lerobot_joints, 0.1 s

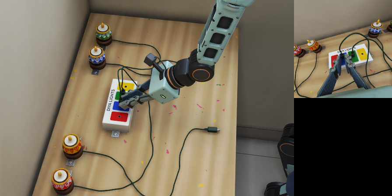R joints -19 58 -1 111 3 -35 0, 626 181 72, 70 19 -69, 25 -97 0, 13. Torso joints 426. Base. Camera 284 851 1106, 23 -55 -81, -92 -38 0
{"j1.pos": -18.5, "j2.pos": 57.9, "j3.pos": -0.7, "j4.pos": 111.2, "j5.pos": 3.3, "j6.pos": -35.2, "j7.pos": 0.2, "grip.pos": 9, "t1.pos": 425.8, "forward.pos": 0.0, "left.pos": 0.0, "turn_left.pos": 0.0}

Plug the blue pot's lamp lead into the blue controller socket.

{"j1.pos": -18.9, "j2.pos": 59.8, "j3.pos": -0.9, "j4.pos": 109.8, "j5.pos": 4.2, "j6.pos": -34.4, "j7.pos": 0.1, "grip.pos": 0, "t1.pos": 425.2, "forward.pos": -0.1, "left.pos": 0.2, "turn_left.pos": 0.0}
